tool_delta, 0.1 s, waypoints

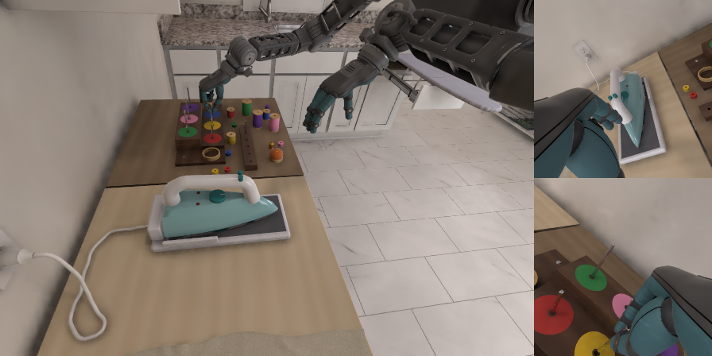R -173 474 866, -10 99 -4, -94 -10 -33, 0, tips 15 38 124, 17 55 125, 7 44 69, -10 41 62. L 165 313 554, 0 100 0, 91 0 41, 96, tips 15 12 123, 21 -106 124, 4 -106 125, -13 -107 122. Base. Camera 567, 4 68 73, 100 -6 0

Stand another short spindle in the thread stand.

R500500502t501504499i501497499m500500500r500500500 L500500500500499499500 B500500500
